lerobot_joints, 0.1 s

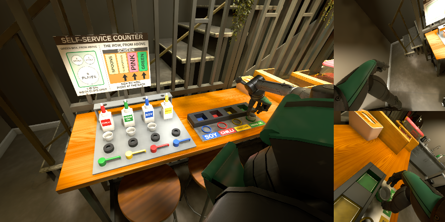R joints 110 102 -127 60 57 -65 85, 176 -844 55, 0 0 -100, -37 -93 0, 49, tips 15 15 124, 24 79 125, 7 79 125, -10 41 66, -22 39 60. L joints 22 117 25 99 117 -93 19, 326 375 537, 0 0 -100, -100 0 0, 96, tips 15 12 123, 21 -106 124, 4 -106 125, -13 -107 122, -28 -104 102. Torso joints 399. Base. Head -45 36. Camera 67 -62 523, 57 -57 -59, -71 -71 1
{"right_j1.pos": 110.2, "right_j2.pos": 101.7, "right_j3.pos": -127.0, "right_j4.pos": 59.9, "right_j5.pos": 56.8, "right_j6.pos": -64.5, "right_j7.pos": 84.8, "right_grip.pos": 51, "right_thumb_x.pos": 14.8, "right_thumb_y.pos": 14.7, "right_thumb_z.pos": 124.4, "right_index_x.pos": 24.2, "right_index_y.pos": 78.8, "right_index_z.pos": 125.4, "right_middle_x.pos": 6.5, "right_middle_y.pos": 78.6, "right_middle_z.pos": 125.0, "right_ring_x.pos": -10.2, "right_ring_y.pos": 40.5, "right_ring_z.pos": 66.4, "right_little_x.pos": -21.6, "right_little_y.pos": 39.2, "right_little_z.pos": 59.7, "left_j1.pos": 22.2, "left_j2.pos": 117.5, "left_j3.pos": 24.8, "left_j4.pos": 99.2, "left_j5.pos": 117.3, "left_j6.pos": -92.6, "left_j7.pos": 19.4, "left_grip.pos": 100, "left_thumb_x.pos": 15.0, "left_thumb_y.pos": 12.0, "left_thumb_z.pos": 123.1, "left_index_x.pos": 21.1, "left_index_y.pos": -105.7, "left_index_z.pos": 124.2, "left_middle_x.pos": 4.0, "left_middle_y.pos": -106.2, "left_middle_z.pos": 125.3, "left_ring_x.pos": -12.6, "left_ring_y.pos": -106.9, "left_ring_z.pos": 121.5, "left_little_x.pos": -28.2, "left_little_y.pos": -104.4, "left_little_z.pos": 102.2, "t1.pos": 398.8, "forward.pos": 0.0, "left.pos": 0.0, "turn_left.pos": 0.0, "pan.pos": -45.0, "tilt.pos": 35.9}

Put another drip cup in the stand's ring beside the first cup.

{"right_j1.pos": 109.9, "right_j2.pos": 102.7, "right_j3.pos": -125.2, "right_j4.pos": 62.3, "right_j5.pos": 55.3, "right_j6.pos": -66.3, "right_j7.pos": 85.7, "right_grip.pos": 51, "right_thumb_x.pos": 14.9, "right_thumb_y.pos": 14.4, "right_thumb_z.pos": 124.4, "right_index_x.pos": 24.2, "right_index_y.pos": 79.0, "right_index_z.pos": 125.4, "right_middle_x.pos": 6.5, "right_middle_y.pos": 78.6, "right_middle_z.pos": 125.0, "right_ring_x.pos": -10.4, "right_ring_y.pos": 40.6, "right_ring_z.pos": 65.6, "right_little_x.pos": -20.7, "right_little_y.pos": 39.1, "right_little_z.pos": 59.1, "left_j1.pos": 22.3, "left_j2.pos": 117.4, "left_j3.pos": 24.7, "left_j4.pos": 99.2, "left_j5.pos": 117.3, "left_j6.pos": -92.6, "left_j7.pos": 19.4, "left_grip.pos": 100, "left_thumb_x.pos": 15.0, "left_thumb_y.pos": 12.0, "left_thumb_z.pos": 123.1, "left_index_x.pos": 21.1, "left_index_y.pos": -105.7, "left_index_z.pos": 124.2, "left_middle_x.pos": 4.0, "left_middle_y.pos": -106.2, "left_middle_z.pos": 125.3, "left_ring_x.pos": -12.6, "left_ring_y.pos": -106.9, "left_ring_z.pos": 121.5, "left_little_x.pos": -28.2, "left_little_y.pos": -104.4, "left_little_z.pos": 102.2, "t1.pos": 398.9, "forward.pos": 0.0, "left.pos": 0.1, "turn_left.pos": 0.0, "pan.pos": -45.0, "tilt.pos": 35.9}
